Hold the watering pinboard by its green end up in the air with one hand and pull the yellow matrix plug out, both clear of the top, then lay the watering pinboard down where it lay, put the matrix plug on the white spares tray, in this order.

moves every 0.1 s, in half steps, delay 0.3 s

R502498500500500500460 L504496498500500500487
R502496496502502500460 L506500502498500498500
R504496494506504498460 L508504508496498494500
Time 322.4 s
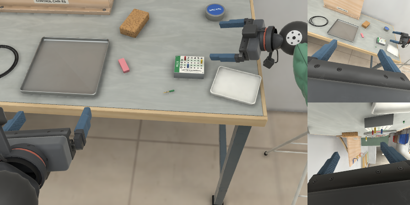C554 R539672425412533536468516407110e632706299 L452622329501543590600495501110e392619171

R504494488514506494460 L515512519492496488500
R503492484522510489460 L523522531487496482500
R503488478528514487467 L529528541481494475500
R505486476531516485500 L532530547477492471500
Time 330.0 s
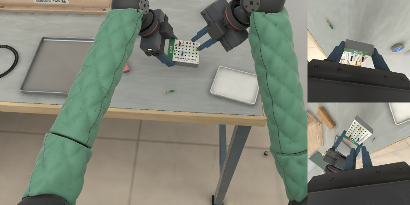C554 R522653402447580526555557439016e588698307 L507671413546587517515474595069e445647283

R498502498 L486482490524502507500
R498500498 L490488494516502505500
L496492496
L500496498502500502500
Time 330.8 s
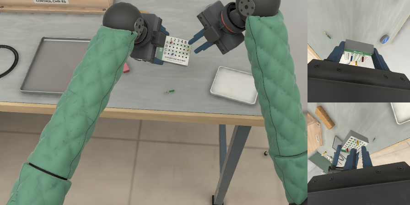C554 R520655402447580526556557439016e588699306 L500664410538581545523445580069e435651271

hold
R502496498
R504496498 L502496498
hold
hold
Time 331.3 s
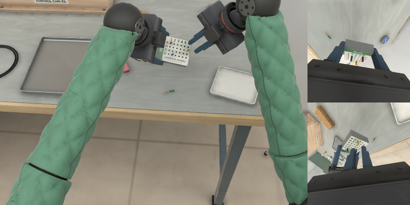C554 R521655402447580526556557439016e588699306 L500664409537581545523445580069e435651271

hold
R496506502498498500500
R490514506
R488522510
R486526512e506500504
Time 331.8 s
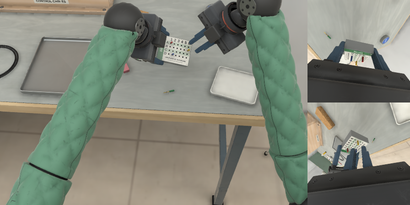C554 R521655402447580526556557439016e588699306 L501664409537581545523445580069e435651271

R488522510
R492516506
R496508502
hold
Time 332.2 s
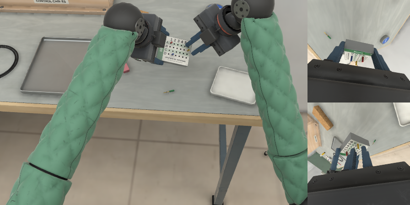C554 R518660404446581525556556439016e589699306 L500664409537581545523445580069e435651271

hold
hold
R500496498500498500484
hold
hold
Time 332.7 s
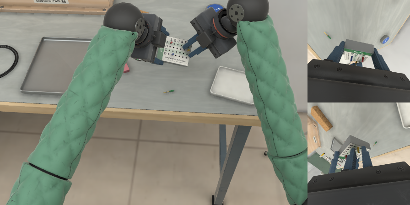C554 R517663405446581525556556439016e589699305 L500664409537581545523445580069e435651271

hold
hold
hold
R502494496
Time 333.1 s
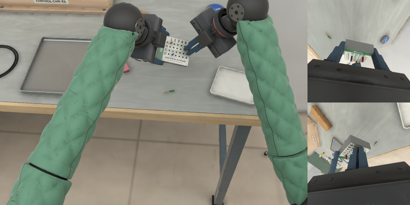C554 R517662405446581525557556440004e589699306 L500664409537581545523445580069e435651271

R502488494
R502484490
R502480488
R505478484500500500500
R505474482
R505474482
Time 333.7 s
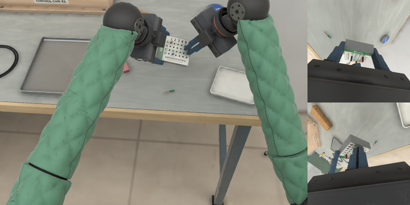C554 R517661405446581525557556440004e589699306 L501663409538581545523445580069e435651271

R505478484 L502496498
R504484488
hold
hold
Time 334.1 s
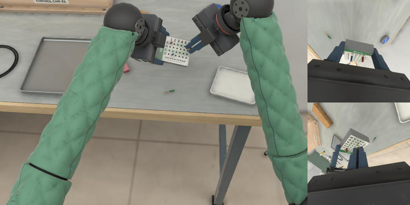C554 R518657402446581525557556440004e588699306 L500664409537581545523445580069e435651271

hold
R504498496502500498500 L504498498496500498500
R508498496504498496500 L508500500492500496500
R514498496506498492500 L512506504484498493500
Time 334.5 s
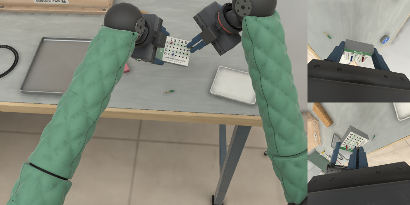C554 R518655400446581525557556440004e587699306 L501664409537581545523445580069e435651271

R522500497510496488500 L518510507476496491500
R532506495515494484500 L522516509470496489500
R538510495517492483500 L524520511468496489500
R540512495517492481500 L524524511466496489500
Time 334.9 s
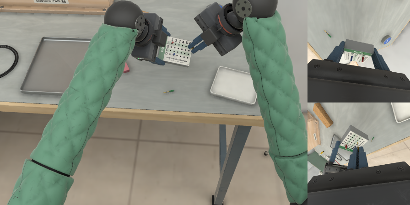C554 R520655400449582526559556441004e589699307 L502665410539583540521449583069e437650273

R542516493517492479500 L524528509464496489500
R542522493517492479500 L524536509464496489500
R540524491517490479500 L522542509466496491500
R538524493515492480500 L520552507468496493500
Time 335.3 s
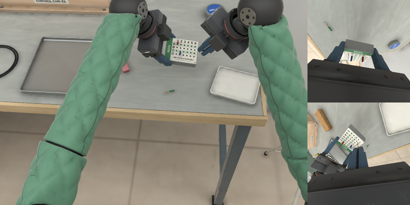C554 R527658400458584533568554451004e601701309 L506670413545587522515468594069e445648282

R534522493515494482500 L516558505474498493500
R528520493511494484500 L512556502482498495500
R520516493508496488500 L504542498492498498500
R512510494506498492500 L500526496
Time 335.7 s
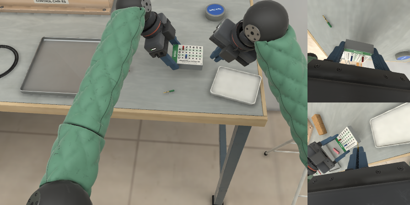C554 R535663399468586541579548461004e615702309 L511679415551586501511492599069e455646291

R506504496504498494500 L498514496500500500500
R502500496 L500504498
R502498498
hold
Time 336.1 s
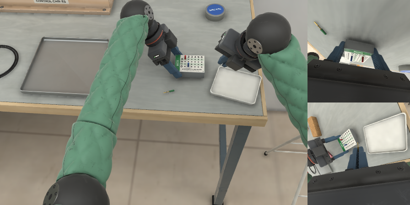C554 R540667398475585546584543467004e623703308 L513690415553585495510500599069e460647293

hold
L500498498
hold
R496496496
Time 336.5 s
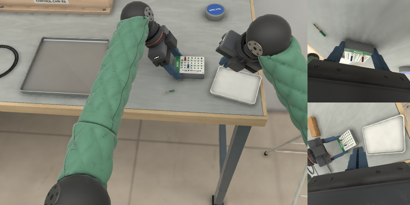C554 R541668398476585546585542468004e625703308 L513691416552585494510500599069e461647294

hold
hold
R498498498
hold
hold
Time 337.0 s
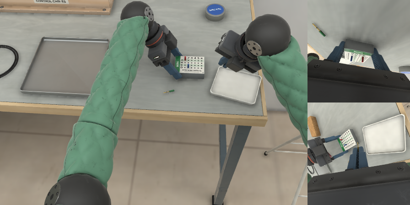C554 R541668398476585546585542468004e624703308 L513691416552585495510500599069e461647294

L500496496
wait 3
L500496496500500500528
hold
hold
L498496498
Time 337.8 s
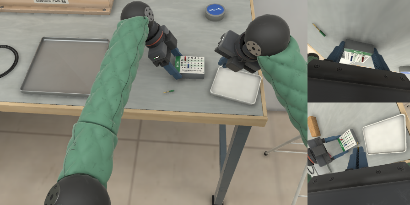C554 R540668398476585546585542468004e624703308 L513691416552585495510500599069e461648293

R502498496 L498494498
R506502496502500496500 L494486498
R512508494504498492500 L490470498
R520518493508496488500 L486444498
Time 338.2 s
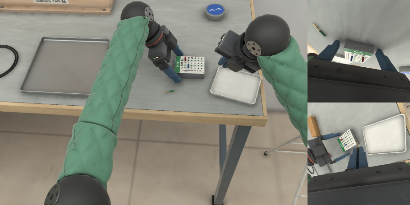C554 R540668398476585546585542468004e624703308 L513691415552585494510500599097e461648293

R528530493511494484500 L488424494
R534544491515492478500 L494410488
R534552491515492476500 L503412482
R528552491513492478500 L507422484
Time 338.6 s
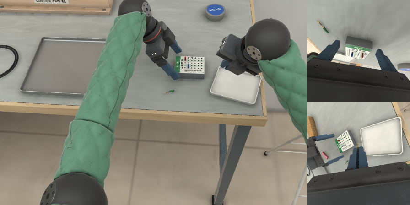C554 R543670397479585548587538470004e628703307 L511685416552585494510500599097e459646294

R520546495511494480500 L506440486
R512540496509494484500 L502458492
R508528498504496490500e522494505 L500476494
R504520496502498494500
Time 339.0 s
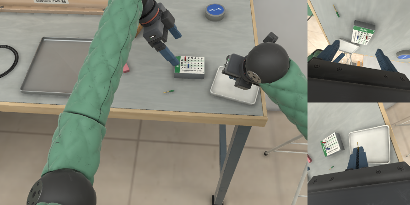C554 R550681396489582556594527478004e642703304 L511668413552585495510500599097e455642294

R502510496502500496500
hold
hold
R500496498500500500529
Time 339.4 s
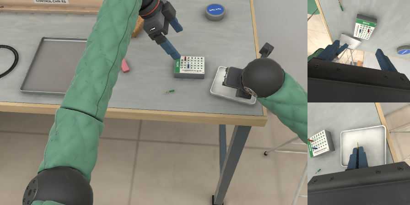C554 R552688396495581559596519482004e649702303 L511662412552585494510500599097e454640294

hold
hold
hold
hold
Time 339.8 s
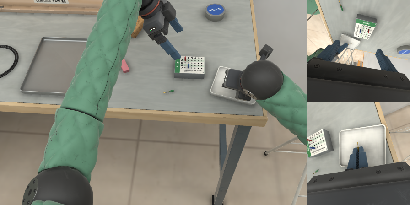C554 R552689396496581559597519482010e649702303 L511662412552585494510500599097e454640294

R498488494
R498478490
R494458486
R491440484
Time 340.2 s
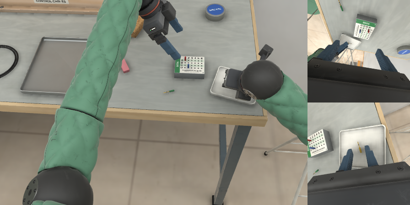C554 R552689396496581559597519482033e649702303 L511662412552585494510500599097e454640294

R480424493
R470418509e444482560
R467428517
R471440515
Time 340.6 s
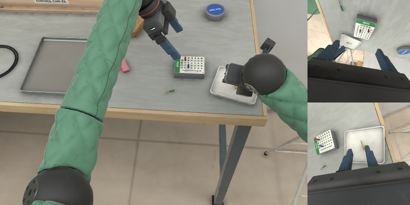C554 R551679393495581559597519482033e646702305 L511662412552585494510500599097e454640294

R480458507
R488468504
R496482500
hold
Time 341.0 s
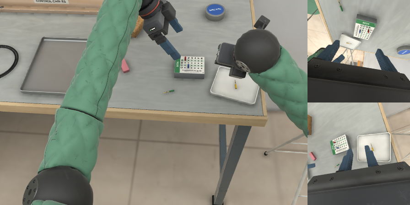C554 R544666397496581559597519482033e635698316 L511662412552585494510500599097e454640294

hold
hold
hold
hold
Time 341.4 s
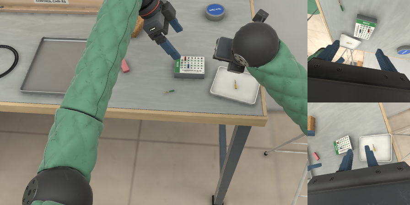C554 R544663397496581559597519482033e633697319 L511662412552585494510500599097e454640294

hold
hold
hold
hold
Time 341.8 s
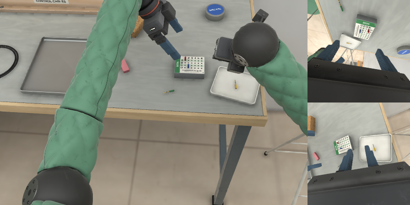C554 R543663397496581559597519482033e632697319 L511662412552585494510500599097e454640294

hold
hold
hold
hold
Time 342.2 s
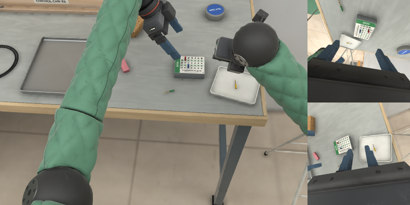C554 R543663397496581559597519482033e633697319 L511662412552585494510500599097e454640294

done
